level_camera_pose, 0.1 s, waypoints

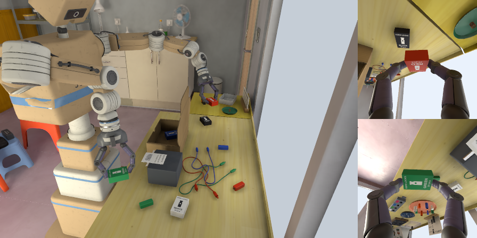R -201 518 594, 8 97 -22, 94 0 33, 58, tips 0 -38 146, 0 37 146. L 177 517 1169, 28 81 -52, 88 0 47, 37, tips 0 27 146, 0 -27 146. Base. Camera 633, 0 48 88, 100 0 0
R450630398508597478594500533058t500500500i500500500 L544629542528581448588500547037t500500500i500500500 B500500500

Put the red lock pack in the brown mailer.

R450630398508597477594500535043t500511498i500484497 L544629542528581448588500548022t500489497i500515495 B474501529
